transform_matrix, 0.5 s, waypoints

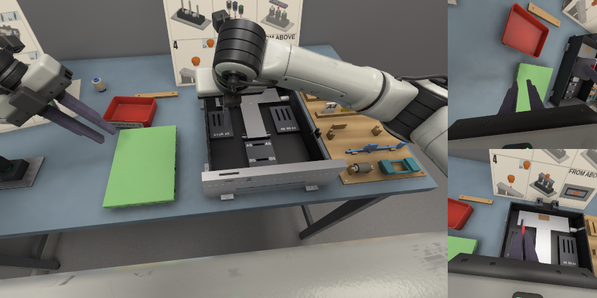R 535 -48 87, 57 1 -82, 2 -100 0, 4. L 454 241 84, 1 -43 -90, 35 -85 40, 24. Base. Head -6 56. Camera 141 -7 444, 56 -5 -83, -10 -100 0
right matrix: 0.822 0.022 0.569 0.535 0.018 -1.000 0.013 -0.048 0.569 0.000 -0.822 0.087; gripper: 0.004
left matrix: 0.936 0.353 0.009 0.454 0.323 -0.845 -0.426 0.241 -0.143 0.402 -0.905 0.084; gripper: 0.024
base: 0.000 0.000 0.000
head: -0.098 0.978

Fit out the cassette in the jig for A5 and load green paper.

right matrix: 0.823 0.023 0.568 0.535 0.019 -1.000 0.013 -0.049 0.568 0.000 -0.823 0.081; gripper: 0.000
left matrix: 0.936 0.353 0.009 0.454 0.323 -0.845 -0.427 0.241 -0.143 0.402 -0.904 0.084
